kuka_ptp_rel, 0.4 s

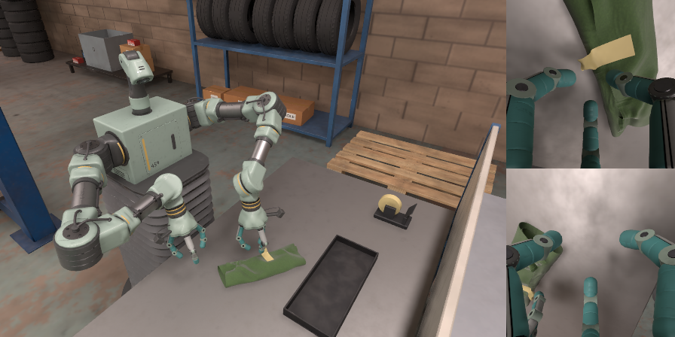R joints 87 40 -95 141 -149 111 93, 381 -151 68, 27 0 -96, -85 46 -24, 70, tips 0 -43 147, 38 22 147, -37 21 147. L joints 108 9 -125 97 -101 61 47, 517 9 51, 17 -6 -98, 92 -34 18, 38, tips 0 27 146, 23 -13 146, -24 -14 146. Torso joints 308. Base. Camera 990 -604 854, -52 66 -54, 79 61 -1

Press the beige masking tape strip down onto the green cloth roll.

R: GRIP(70.1)
L: PTP_REL {A1 -0.80, A2 1.05, A3 0.34, A4 -0.26, A5 -1.86, A6 -3.71, A7 -6.62}
L: GRIP(26.8)
L: SET_thumb({thumb_x 0.0, thumb_y -2.2, thumb_z -0.1})
L: SET_index({index_x -3.3, index_y 2.4, index_z -0.5})
L: SET_middle({middle_x 4.3, middle_y 2.7, middle_z -1.1})
